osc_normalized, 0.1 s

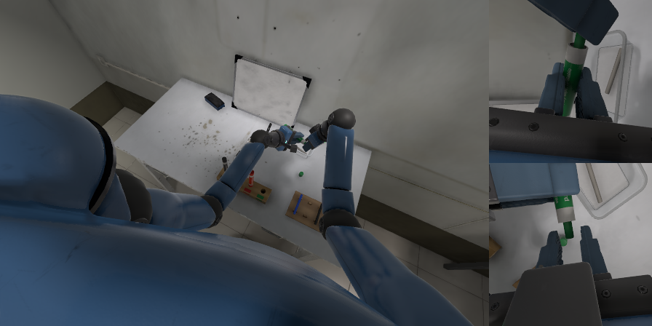R 623 -36 917, 15 22 -97, 82 -57 0, 26. L 659 17 904, 68 -57 -47, -48 14 -87, 19. Base. Camera 91 26 1603, 45 19 -87, 40 -92 0

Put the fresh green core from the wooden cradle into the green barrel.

[-0.016, -0.020, 0.009, 0.000, 0.000, 0.000, 0.28, 0.000, 0.000, 0.000, 0.000, 0.000, 0.000, 1.00, 0.000, 0.000, 0.000]
